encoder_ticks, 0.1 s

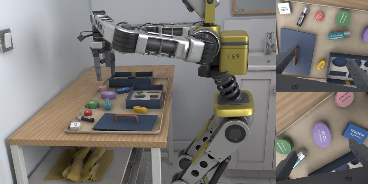R joints 89 12 -82 63 -95 97 -114, 539 -50 125, 0 0 -100, -25 -97 0, 110. L joints 105 35 -89 89 -78 100 -124, 474 153 216, 0 0 -100, 0 -100 0, 110. Torso joints 352. Base. Camera -18 1411 534, 25 -92 -31, -97 -25 -5
3059,2179,1116,2770,973,3146,755,110,3239,2443,1041,3062,1161,3185,633,110,352,0,0,2048

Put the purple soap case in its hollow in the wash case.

3036,2181,1105,2773,960,3123,751,71,3239,2443,1041,3062,1161,3185,633,110,352,0,0,2048
